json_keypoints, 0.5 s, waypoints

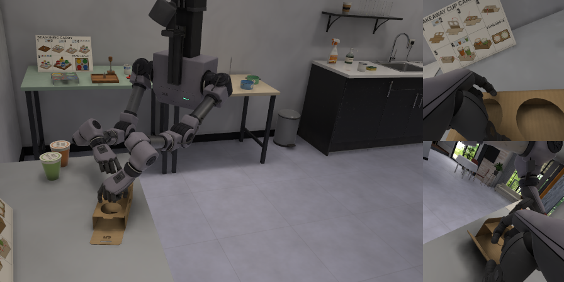R 566 -6 71, 4 28 -96, 46 85 27, 16, tips 16 25 108, 23 68 110, 5 44 74, -11 40 66, -27 37 60. L 712 106 81, -13 -18 -97, -86 52 2, 50, tips 15 -2 125, 25 -91 126, 5 -43 74, -11 -40 66, -27 -37 60. Base. Camera 1591 843 855, -84 -35 -42, -42 90 9
{"right": {"points": [561.9, -40.1, 186.4, 558.1, -21.7, 66.5, 574.7, 8.7, 76.1], "thumb": [15.5, 24.9, 108.1], "index": [22.8, 68.0, 109.8], "middle": [5.0, 43.6, 74.2], "ring": [-11.3, 40.4, 66.1], "little": [-27.0, 37.4, 59.6]}, "left": {"points": [727.7, 127.3, 198.3, 682.2, 123.7, 82.0, 742.0, 87.4, 80.8], "thumb": [14.8, -2.3, 124.7], "index": [24.5, -91.0, 125.7], "middle": [5.0, -43.4, 74.3], "ring": [-11.3, -39.8, 66.1], "little": [-27.0, -37.3, 59.6]}, "base": [0.0, 0.0, 0.000]}

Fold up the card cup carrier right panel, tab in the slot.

{"right": {"points": [563.5, -38.9, 165.0, 559.0, -20.5, 45.2, 576.0, 9.8, 54.6], "thumb": [15.4, 24.8, 108.1], "index": [22.7, 68.2, 109.8], "middle": [5.0, 43.8, 74.1], "ring": [-11.3, 40.5, 66.5], "little": [-27.1, 37.4, 58.9]}, "left": {"points": [723.5, 127.8, 180.1, 678.1, 124.2, 63.6, 738.3, 87.8, 62.5], "thumb": [14.9, -1.9, 124.7], "index": [24.4, -91.3, 125.6], "middle": [5.0, -43.4, 74.6], "ring": [-11.5, -40.0, 65.7], "little": [-27.2, -37.2, 59.7]}}
